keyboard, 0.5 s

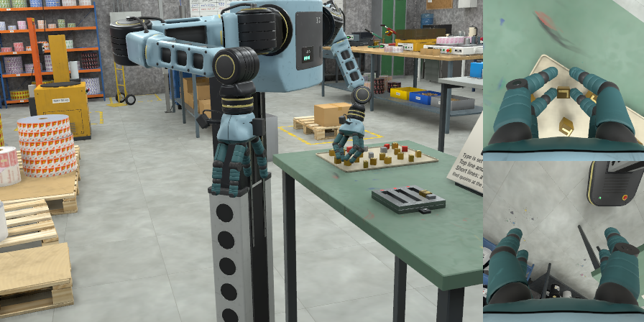R -14 298 1001, 0 100 0, 46 0 89, 112, tips 19 -66 131, 19 66 131, -19 66 131, -19 -66 131. L 342 470 1801, -30 90 -31, -73 0 68, 15, tips 19 15 131, 19 -16 131, -19 -17 132, -19 17 132. Base. Camera 1369, -1 25 97, 100 4 0

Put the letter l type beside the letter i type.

L> d28 r39 s58 q10 l1 middle 0 1 -1 ring 0 -1 -1
